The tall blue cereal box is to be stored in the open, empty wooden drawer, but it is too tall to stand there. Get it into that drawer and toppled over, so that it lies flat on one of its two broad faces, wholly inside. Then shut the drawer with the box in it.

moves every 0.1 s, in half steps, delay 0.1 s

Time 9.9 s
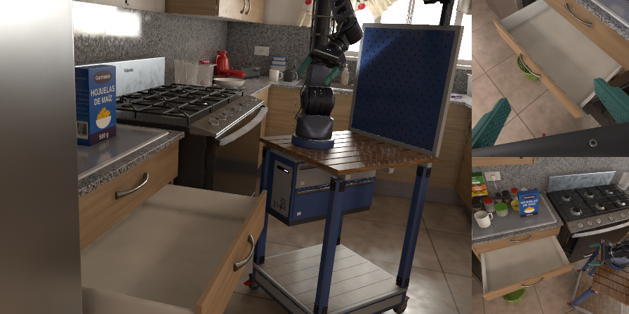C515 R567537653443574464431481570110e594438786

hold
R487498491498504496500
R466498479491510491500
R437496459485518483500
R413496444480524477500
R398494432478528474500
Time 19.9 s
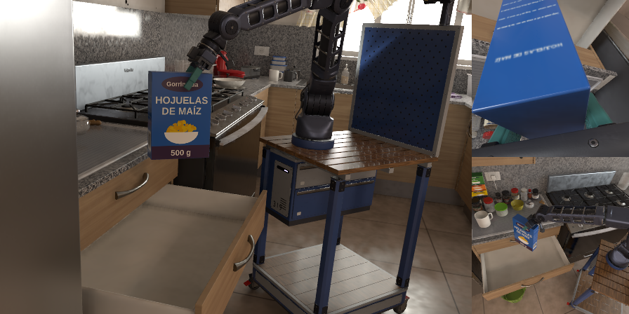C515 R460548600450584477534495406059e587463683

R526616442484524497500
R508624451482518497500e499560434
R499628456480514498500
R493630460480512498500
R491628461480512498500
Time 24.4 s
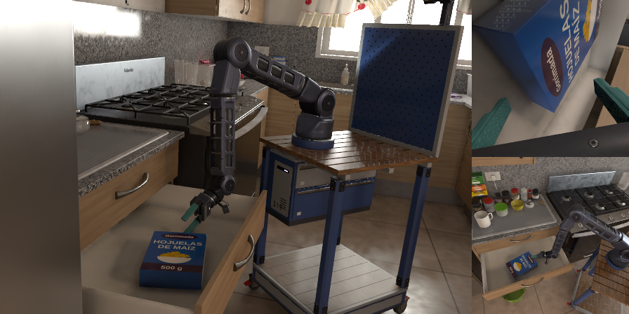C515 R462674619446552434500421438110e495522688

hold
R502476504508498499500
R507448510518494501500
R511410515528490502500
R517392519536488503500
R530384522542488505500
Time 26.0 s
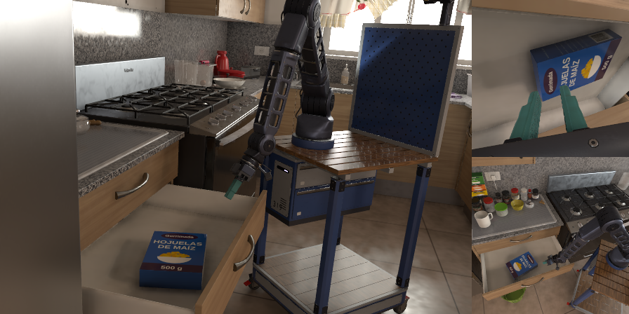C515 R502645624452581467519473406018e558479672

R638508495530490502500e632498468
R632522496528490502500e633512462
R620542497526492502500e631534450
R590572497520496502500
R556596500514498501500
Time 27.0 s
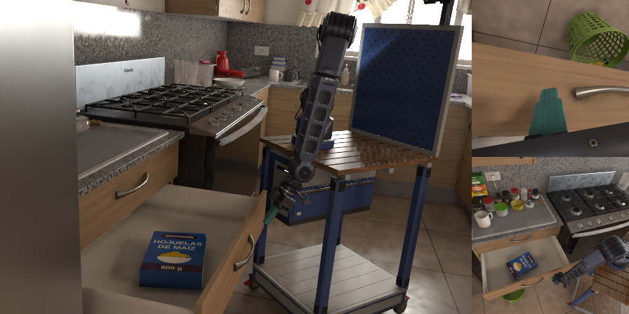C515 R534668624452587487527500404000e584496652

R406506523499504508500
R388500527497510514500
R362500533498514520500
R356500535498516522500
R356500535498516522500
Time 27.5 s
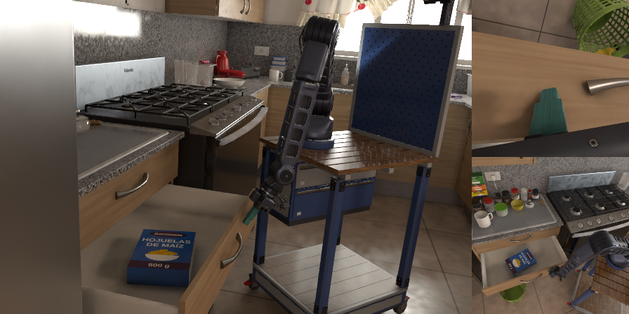C515 R514671629446583487523500403000e570500651

R356500537498516522500
R356498537498516522500
R354498537496516524500
R355498539496516524500
R355498539498516522500
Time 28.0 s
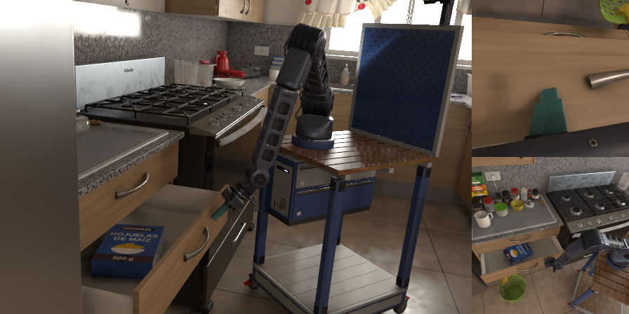C515 R484671636433574493512501401000e558508650

R357496539498516520500
R359496539499514516500
R359496539499512512500
R363496539501512508500
R366496536500510506500
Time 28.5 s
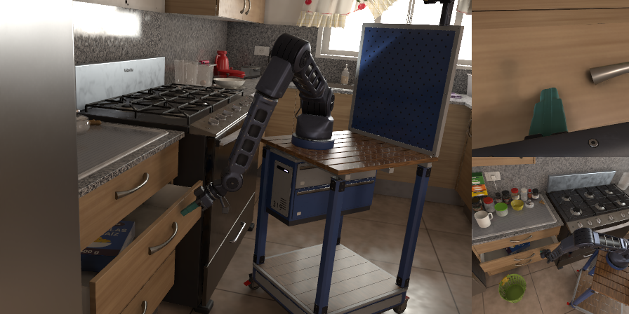C515 R454671643423564498502500400000e545517650

R388496533500508504500
R410496527
R437496519
R453498514
R467498509
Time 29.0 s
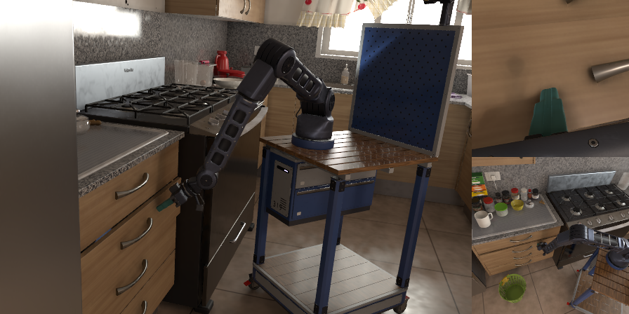C515 R432671649422563502497500400000e533522654

R482498505
R498500498500500500510
R498504502500500500505
hold
R500500500
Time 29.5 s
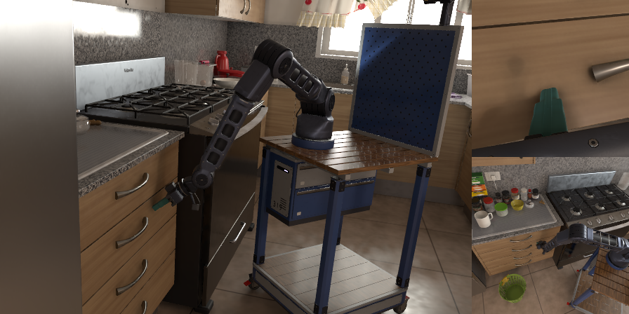C515 R429671650422562502497500400000e531522655

hold
hold
R520496494
R541492489500500498540
R571482481499500492540
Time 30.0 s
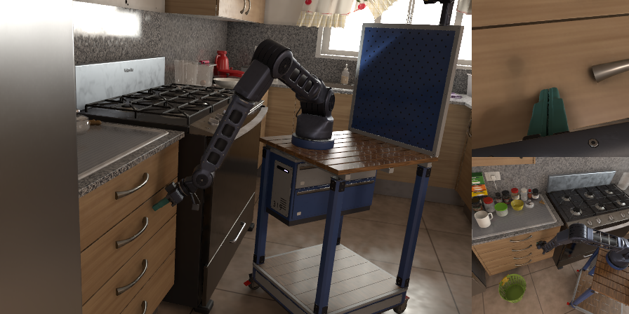C515 R429671650422562502497500400000e532522655

R587472479501500486540
R598460476500500478540
R604456476500500472540
R602454476500500470540
R598456476500500472540
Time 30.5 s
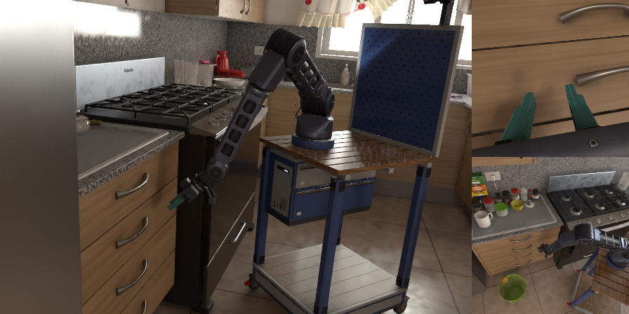C515 R448665645429570502497500400040e543511654

R583464478500500476540
R563472485499500482536
R535484489
hold
hold
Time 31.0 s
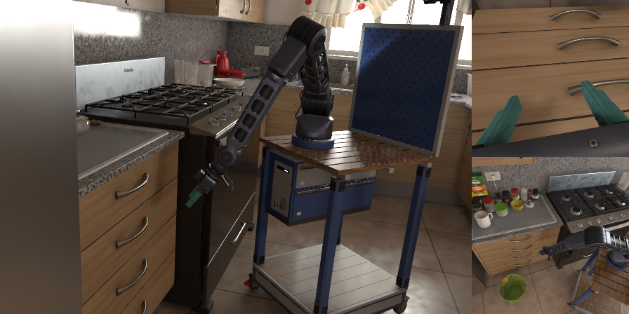C515 R464657641441581501498500400084e559501654

hold
hold
hold
hold
hold
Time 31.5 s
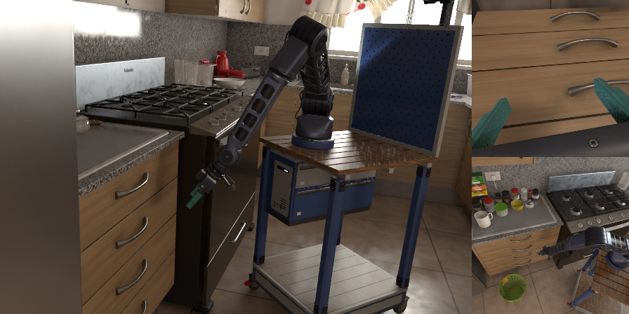C515 R465657641442581501498500400110e560501653

hold
hold
hold
hold
hold
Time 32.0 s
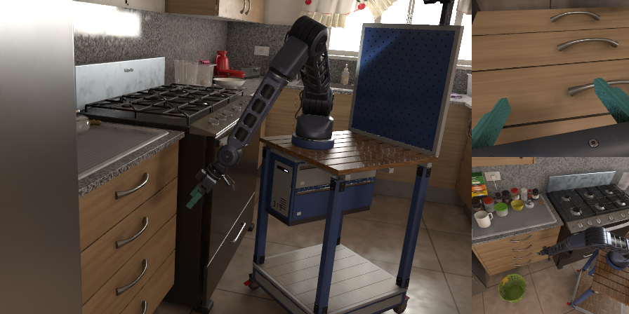C515 R465657641442581501498500400110e560501653

done
